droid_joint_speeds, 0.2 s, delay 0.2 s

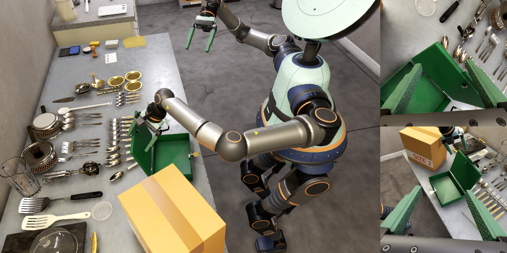R joints 57 63 -13 109 -64 86 -17, 414 -218 424, 32 78 -54, 91 -41 -5, 80. L joints 96 22 -91 72 68 -74 -68, 648 127 242, 53 3 -85, 74 -51 44, 80. Torso joints 345. Camera 414 838 1018, 4 -71 -71, -100 0 -5

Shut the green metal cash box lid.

[0.00, 0.00, 0.00, 0.01, 0.00, 0.00, 0.01, 0.00, -0.09, 0.19, -0.07, 0.50, -0.24, 0.04, 0.36, 0.00, 0.000]
